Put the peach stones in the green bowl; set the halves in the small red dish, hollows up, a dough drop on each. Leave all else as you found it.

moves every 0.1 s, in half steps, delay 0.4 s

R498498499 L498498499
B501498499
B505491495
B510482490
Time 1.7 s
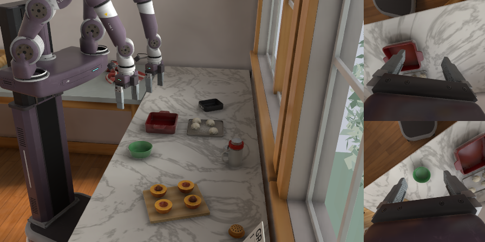C527 R450661620499600500547500588094e414545616 L472676699499600500546501589094e449552697

B515473485
B520465481
B524457477
B526451473
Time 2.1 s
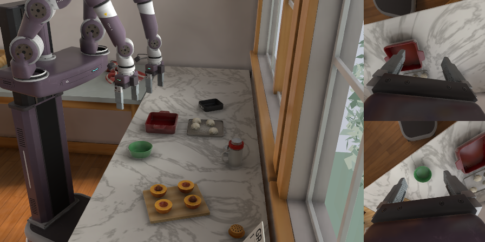C527 R450660618499600499547501588094e414545614 L473676696499600499547501588094e449552695

B529445470
B531442468
B532439467
B532439466
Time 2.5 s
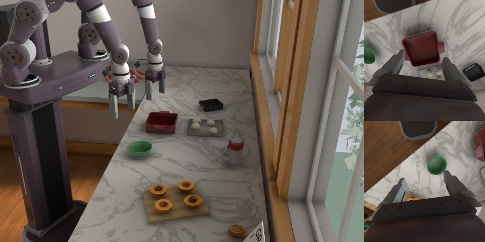C527 R448661594499600500553501585094e412545596 L475676671499600500552501585094e451552674

B532439467
B532440468
B530445470
B527450472
